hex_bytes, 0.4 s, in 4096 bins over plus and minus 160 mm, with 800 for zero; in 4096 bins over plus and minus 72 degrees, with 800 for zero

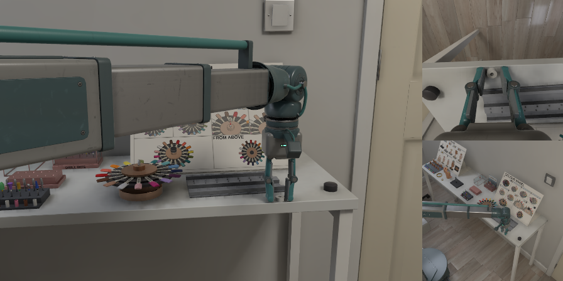R 138 307 741, -1 100 0, -100 -1 -9, 27. Base. Camera 323, 0 25 97, 100 1 0

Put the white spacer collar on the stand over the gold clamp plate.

80080080B800800800DC7800800800
